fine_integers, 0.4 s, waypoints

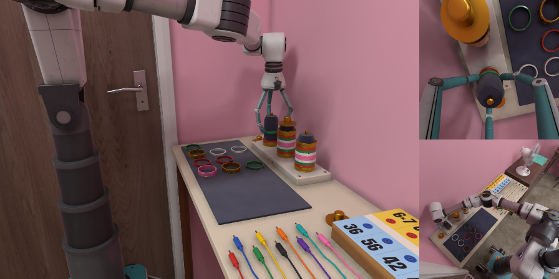R 647 110 85, -1 0 -100, -71 71 0, 52, tips 0 -31 199, 29 17 199, -29 17 199. Base. Camera 170 -869 416, 23 92 -32, 97 -25 -4
64709,10995,8511,12033,-28951,-2,5248,0,-3097,19876,2906,1731,19930,-2860,1671,19900,0,0,0

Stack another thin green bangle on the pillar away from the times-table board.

64757,10923,5888,12038,-28985,28,5523,0,-3213,19872,3027,1863,19932,-3001,1780,19903,3,-6,0
